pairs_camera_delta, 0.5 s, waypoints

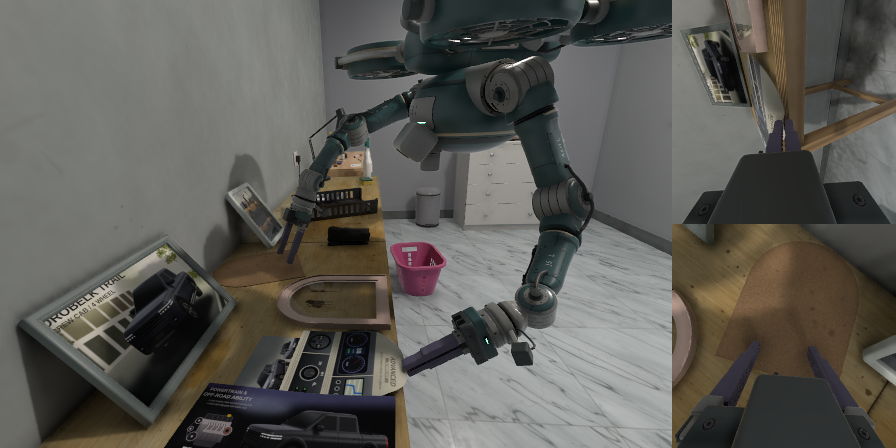R -149 90 945, -34 94 10, -48 -26 84, 70. L 127 239 543, -89 46 5, 45 85 26, 3. Camera 409, -5 -95 -32

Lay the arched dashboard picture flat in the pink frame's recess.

R: position x=+0 y=+0 z=+0 | L: position x=-5 y=-9 z=-5 rotation rx=-0.8 ry=+0.2 rz=-1.0 grip=-1
